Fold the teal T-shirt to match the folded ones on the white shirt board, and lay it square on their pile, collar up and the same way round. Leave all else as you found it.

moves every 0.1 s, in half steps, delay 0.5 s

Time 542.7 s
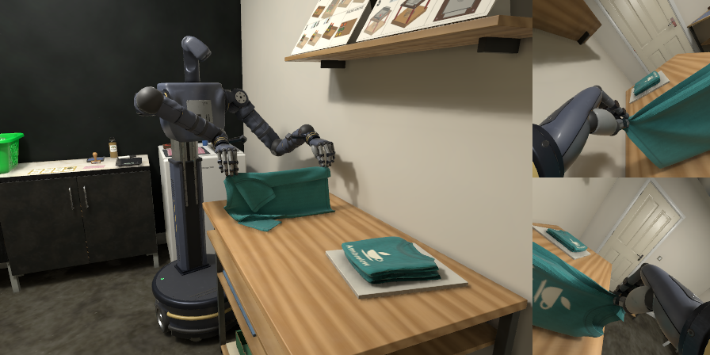C515 R467580561518585450529447420000t515539625i522553626m504553627r487547621l472549610e397513562 L556580593518585450471553580000t515461625i522448626m503449626r488453622l472451610e514581706

hold
hold
hold
L500500500
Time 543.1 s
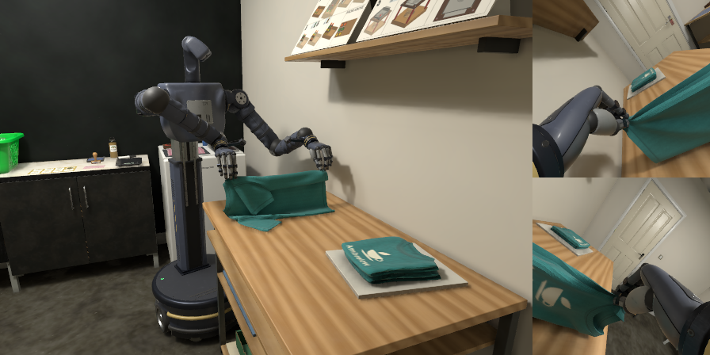C515 R466584565518586451529448419000t515539625i522553626m504553627r487547621l472549610e400513563 L555584597518585451471552580000t515461625i522448626m503449626r488453622l472451610e513582710

hold
R500500500
R498502504 L498502504
R496506509 L498506510
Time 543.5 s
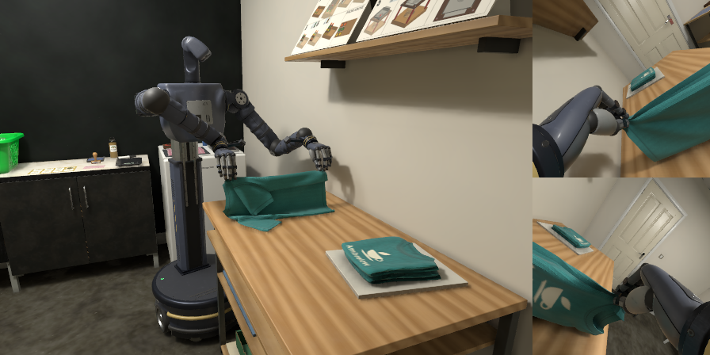C515 R466584565518586452529448419000t515539625i522553626m504553627r487547621l472549610e399513563 L555584597517586451471552581000t515461625i522448626m503449626r488453622l472451610e513582710

R494510515502500501500 L495510515
R495512517 L495512517503500499500
R494514519502500501500 L493512517
R494516519 L495512517502500501500
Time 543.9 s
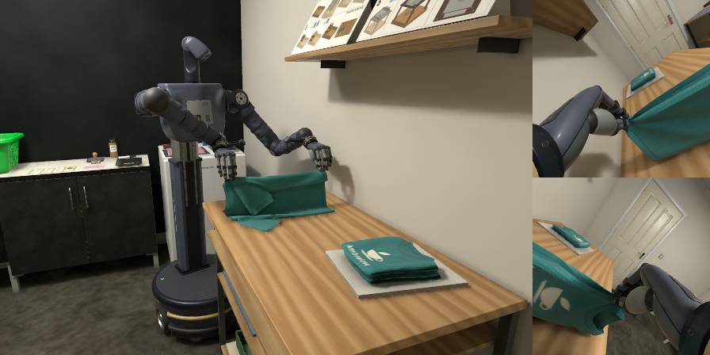C515 R466584565518586451529448419000t515539625i522553626m504553627r487547621l472549610e400513563 L555584597517586451471552581000t515461625i522448626m503449626r488453622l472451610e513582710

R491516520502500501500 L493516521
R490516522 L492516523502500501500
R490518522502500501500 L490518522
R492518523 L490518522502500501500
